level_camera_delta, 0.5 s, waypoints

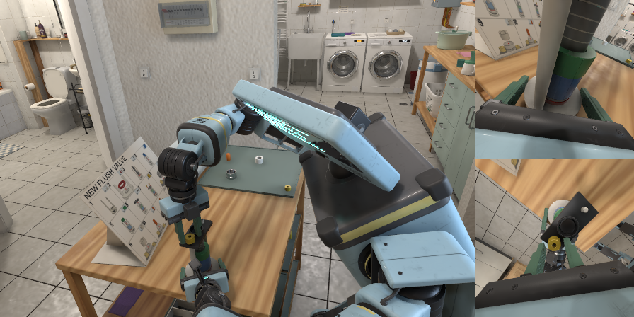R -155 547 629, 0 100 -1, 81 0 58, 36. L -145 711 671, -24 32 92, 97 -1 26, 99. Base. Camera 1553, -3 47 88, 100 6 0

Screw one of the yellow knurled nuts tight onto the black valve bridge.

R499499500500383500500 L500505500499500500489 B500500500
